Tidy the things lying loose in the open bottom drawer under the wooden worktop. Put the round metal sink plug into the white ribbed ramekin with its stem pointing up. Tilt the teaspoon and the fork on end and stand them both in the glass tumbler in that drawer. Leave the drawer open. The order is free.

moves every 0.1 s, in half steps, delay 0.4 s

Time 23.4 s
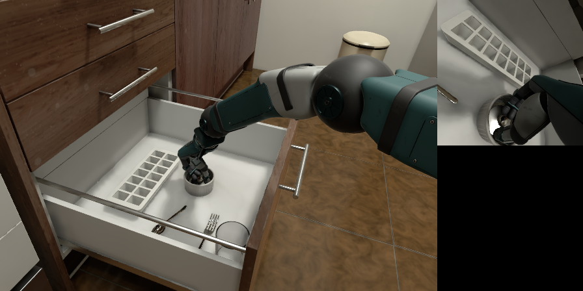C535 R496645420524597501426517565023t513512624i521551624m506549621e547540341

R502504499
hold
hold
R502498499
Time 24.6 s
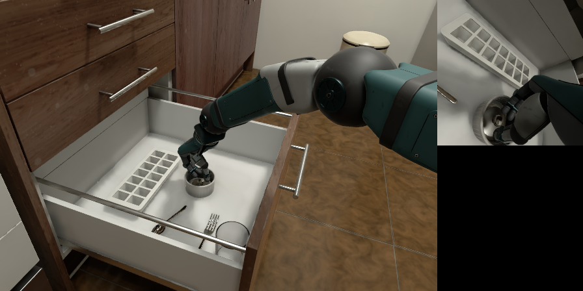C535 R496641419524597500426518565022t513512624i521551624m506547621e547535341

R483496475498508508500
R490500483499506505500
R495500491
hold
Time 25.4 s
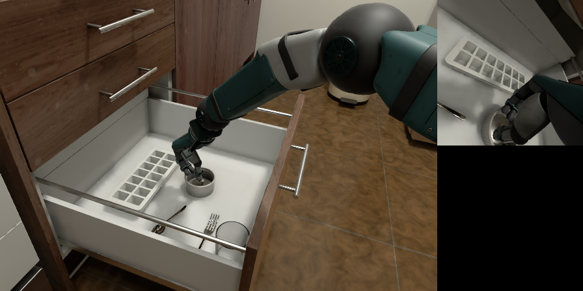C535 R491635412516599498431513571022t513512624i521552624m506547621e545525338

Rt502484501i498540504m499491471
Rt502481499i498542499m499496462
Rt501484498i495533495m501503466
Ri498518495
Ri497511497
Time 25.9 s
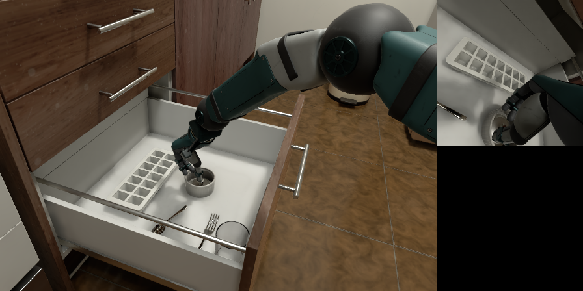C535 R491635412516599498431513571031t514507625i521565628m505542614e545525338

Ri498505498m501501498
Rt500499500
hold
hold
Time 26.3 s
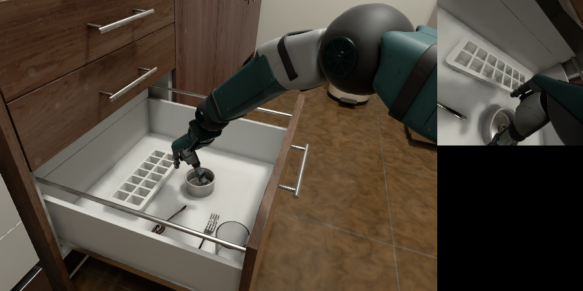C535 R491635412516599498431513571068t515489623i517602625m506543575e545525338

R490502487499504503500t500510502i500484502
R482506473498508508500t500514502i500482502
R475508461498512513500t500513501i500484501
R471508455496516514500t500509500i500489500
R462512444494518517500i500489500
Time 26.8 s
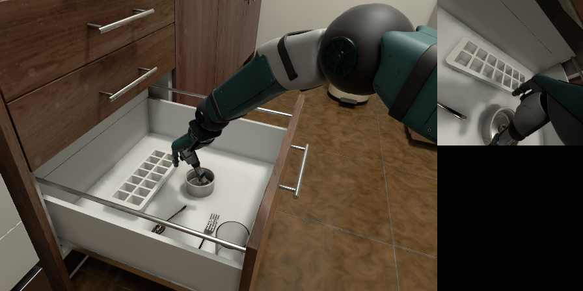C535 R491635412516599498431513571072t515488623i515606624m506543574e545525338

R457516435494520522500i500489500
R455516431493522523500t500501498i500495500
R457514435492520521500t500508499i500496500
R463516445494516517500t500511500
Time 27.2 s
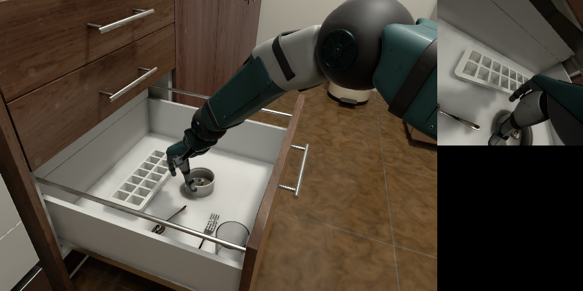C535 R486637405508600495436509576048t515501626i515587625m506543574e542522336

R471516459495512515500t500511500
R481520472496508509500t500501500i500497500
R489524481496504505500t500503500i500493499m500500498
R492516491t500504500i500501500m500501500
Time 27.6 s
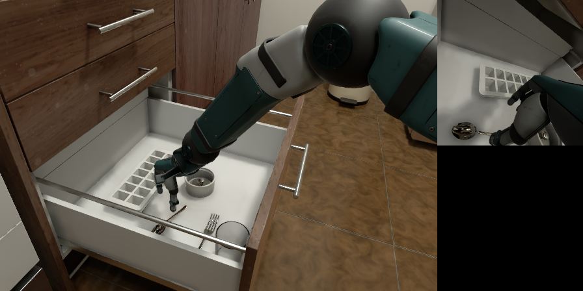C535 R476640391492599490447504585039t515506625i515577626m506543574e537520331

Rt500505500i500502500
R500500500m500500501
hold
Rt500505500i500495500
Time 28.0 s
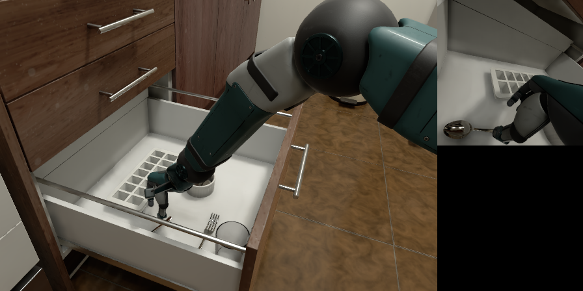C535 R472644385484598488452503588030t515513625i515573625m506543574e534522329

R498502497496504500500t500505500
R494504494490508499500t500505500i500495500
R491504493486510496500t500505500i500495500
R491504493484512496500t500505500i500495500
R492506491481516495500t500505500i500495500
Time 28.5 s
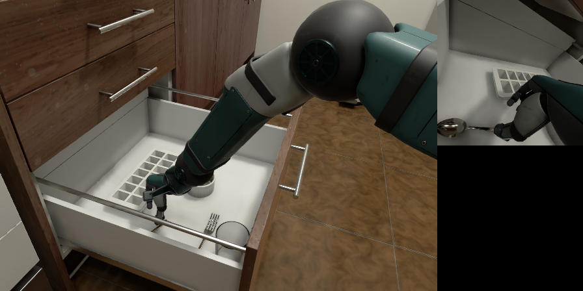C535 R471645384483598487452503588025t515519625i515574625m506543574e534523329

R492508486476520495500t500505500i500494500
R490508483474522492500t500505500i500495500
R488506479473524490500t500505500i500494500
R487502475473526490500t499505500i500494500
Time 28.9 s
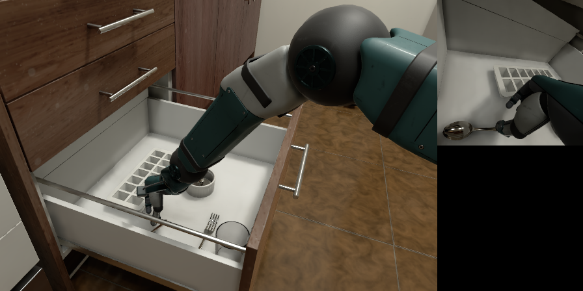C535 R470646383484597479459512590016t515525625i515568626m506543574e533525329

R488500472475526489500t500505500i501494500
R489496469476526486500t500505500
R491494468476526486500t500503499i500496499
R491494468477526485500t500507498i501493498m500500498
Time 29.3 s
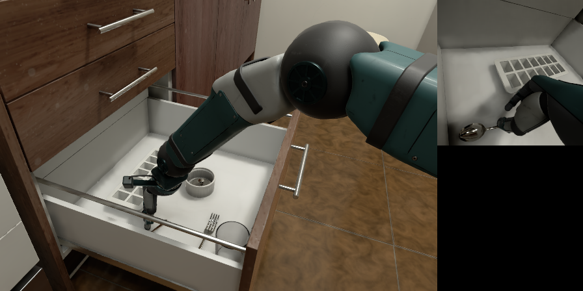C535 R468647379484592465474531592007t516530625i516562626m506543574e532528328

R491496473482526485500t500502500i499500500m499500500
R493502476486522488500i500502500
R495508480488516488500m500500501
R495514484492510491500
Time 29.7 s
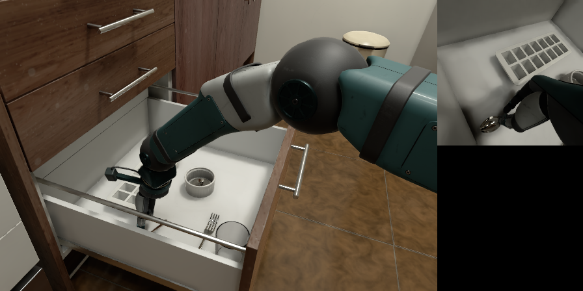C535 R465646372484586451496549587000t515536625i516556626m506543574e530532326

R498520489495508496500
R499518494499504498500
R498512497
R499506498
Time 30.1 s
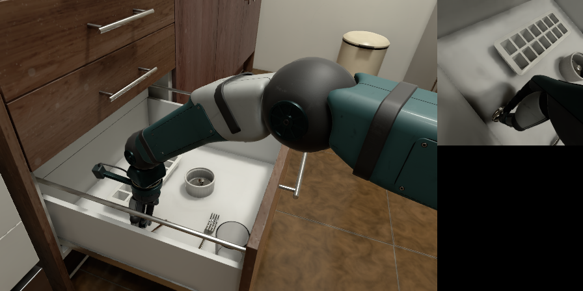C535 R464646366483581444514558580000t515538624i516555625m506543574e528537324

hold
hold
R502500499t500487500i498515501
R503496498i498518501
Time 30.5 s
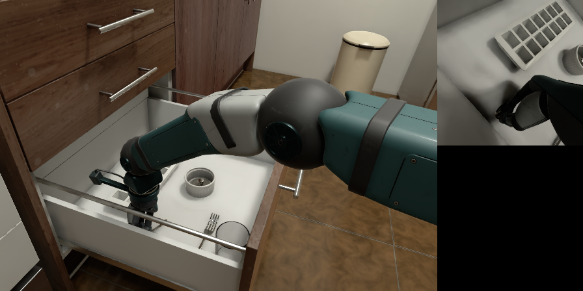C535 R463650365483581443518559579000t515538625i516555625m506543574e527541324

R507496500501500502500i498520501
R512500505505498504500i498518501
R519502509508494509500i498516501
R523502512512492512500i498515501
R526504513515488514500i498514501
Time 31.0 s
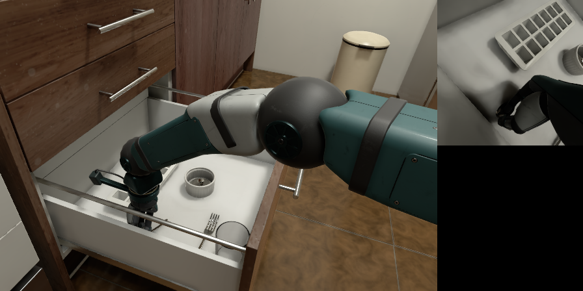C535 R463649364483581443518559579007t515530625i516560624m506543574e527540324

R526506513518484515500
R527506514520482514500
R526506517519482512500i498512501
R523506515519480509500
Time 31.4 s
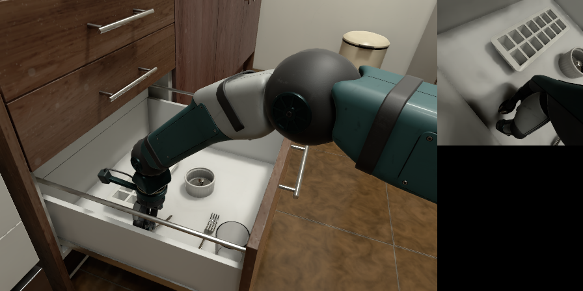C535 R466648366480583447512555583015t515525625i515568624m506543574e528533325

R521508511517480506500
R518508510515484505500i499509502
R512506509511488503500
R508506505505492501500i498508502
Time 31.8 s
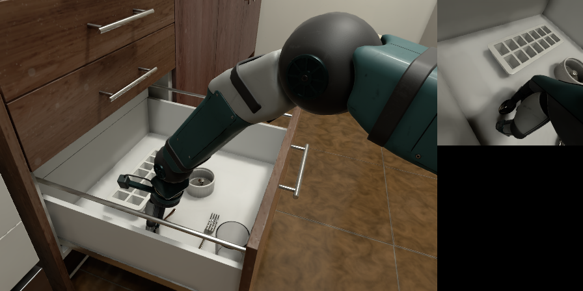C535 R471648370477587457496544590017t515525625i515570624m506543574e531525327

hold
Ri498508501
Ri498507501
Rt500494500i498514500
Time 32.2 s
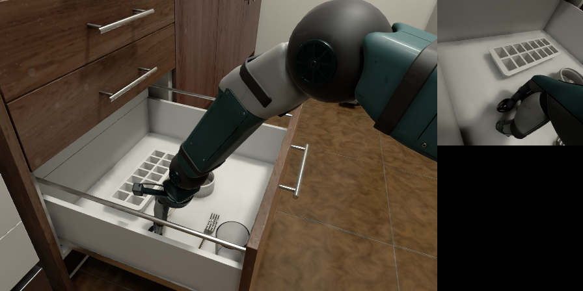C535 R474649373478591464483533593017t515525625i516571625m506543574e533523328

R504502500500498500500i498516500
R507498500502496499500t500494500i498517500
R510500506503492498500i498515500
R512502512508488498500
R515504517510482497500
R518504522513478495500i499506500
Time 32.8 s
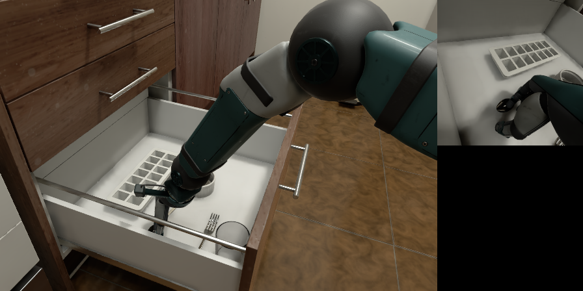C535 R475649373479591465481531593022t515521625i515572626m506543574e533522328

R517506525515476494500
R517506525518474494500i499502500
R515506521518472494500i499501499
R516506519519472493500i499500499
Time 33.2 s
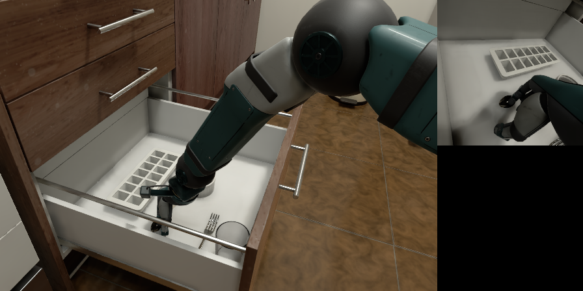C535 R477648375483593468473527593029t515518625i515581626m506543574e534521329

R513504513518470492500i500499500
R508502509518470492500i500498500
R501494506515470491500i500497500
R495486503515470491500i500497500
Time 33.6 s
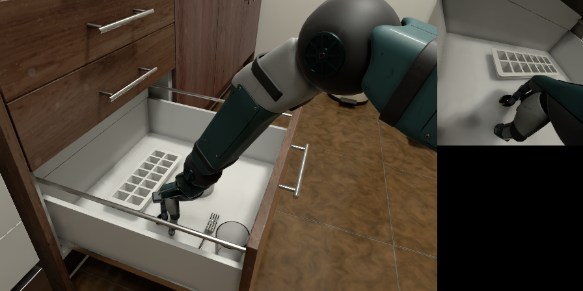C535 R481649380491597477457517589029t515518625i514582626m506543574e536522330

R490482503517468490500i501496500
R489486502517468490500
R488490503517468490500
R488492503519468489500
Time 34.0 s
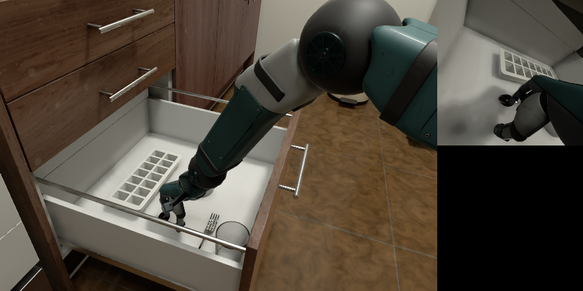C535 R483649383501599489439509579028t515518625i514579625m506543574e536522331

R486494504519468489500
R486498504519468489500
R488500503517470490500
R488500503517474490500
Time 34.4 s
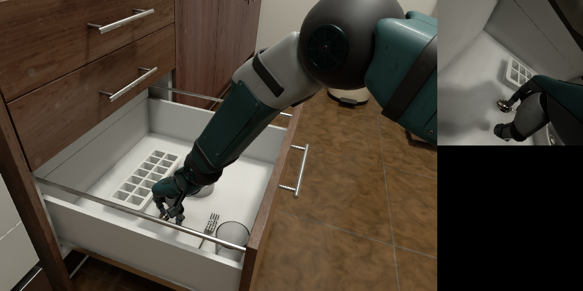C535 R481646384510599503423505564027t515518625i515576625m506543574e536520330

R490498503515478494500
R492500502512482493500
R494500501509486495500
R494502501507490496500
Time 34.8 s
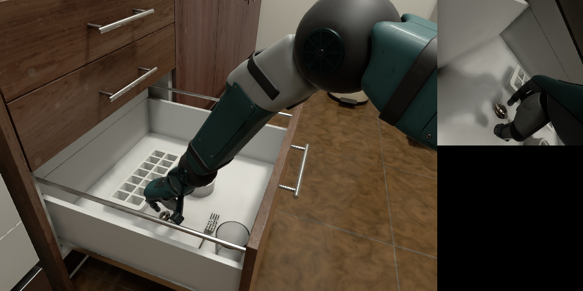C535 R479645385515597519411505545026t515518625i515576625m506543574e534521329

R498500501503494498500
R500500500
hold
hold
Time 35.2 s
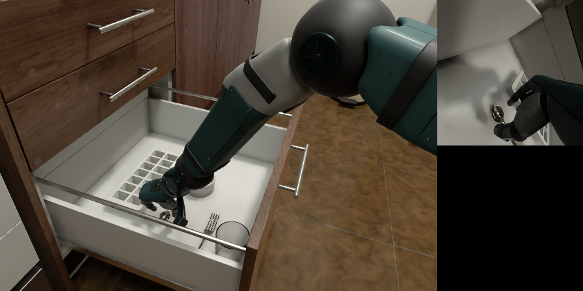C535 R477645386516594530406506532026t515518625i515576625m506543574e533521328

R498510504
R496522509
R496528509
R498524504
R500518500
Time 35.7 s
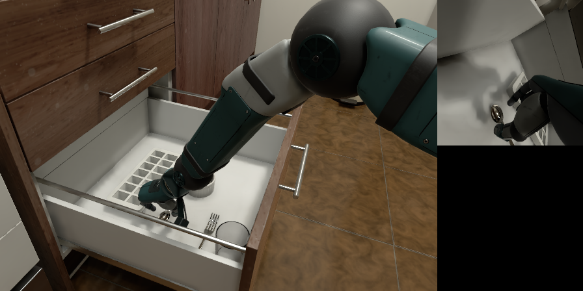C535 R477645386516593532405507530026t515518625i515576625m506543574e533522328

R500510500
hold
R502504499500500500500
hold
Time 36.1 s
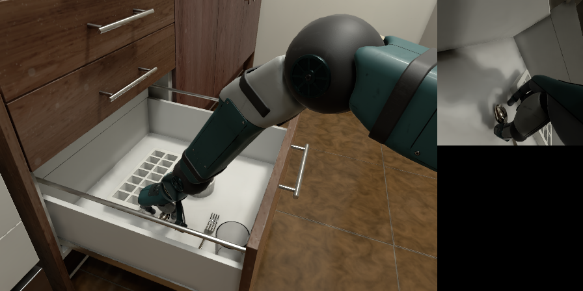C535 R476650388517593532405507530026t515518625i515576625m506543574e533527329

hold
Rt500505500i500496501
hold
Rt500505500i500495500
